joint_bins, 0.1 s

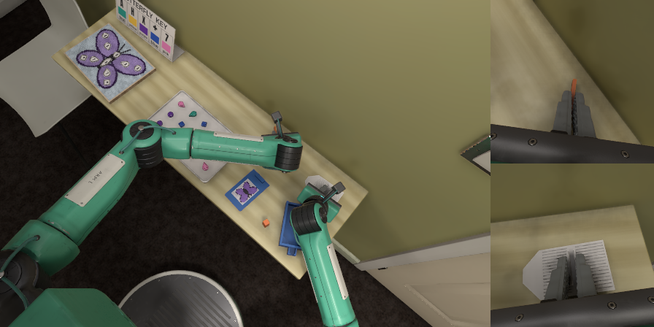R joints 50 23 -60 93 -162 75 55, 724 -82 19, 69 4 -72, 6 -100 0, 11. L joints 72 16 -84 71 -147 93 101, 768 151 24, 45 46 -76, 72 -69 0, 4. Torso joints 585. Base. Camera 355 -78 1006, 26 23 -94, 66 -75 0

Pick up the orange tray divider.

129 130 129 131 131 127 126 0 132 129 123 129 133 127 130 0 129 128 128 128
